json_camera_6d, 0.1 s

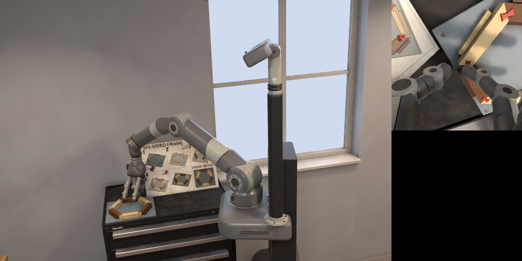R -311 334 2139, 5 96 28, -34 28 -90, 16, tips 0 -21 176, 30 120 161, 0 19 178, -30 121 160. Base. Camera 1007, -7 -95 -30
{"arm": {"position": [-0.311, 0.334, 2.139], "rotation": [0.938, 0.046, -0.342, -0.341, 0.279, -0.898], "gripper": 0.016, "thumb": [0.000, -0.021, 0.176], "index": [0.030, 0.120, 0.161], "middle": [0.000, 0.019, 0.178], "ring": [-0.030, 0.121, 0.160]}, "base": [0.000, 0.000, 0.000]}

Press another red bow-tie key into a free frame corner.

{"arm": {"position": [-0.312, 0.339, 2.139], "rotation": [0.939, 0.047, -0.341, -0.340, 0.281, -0.897], "gripper": 0.017, "thumb": [0.000, -0.021, 0.176], "index": [0.030, 0.124, 0.157], "middle": [0.000, 0.019, 0.178], "ring": [-0.030, 0.125, 0.157]}, "base": [0.000, 0.000, 0.000]}
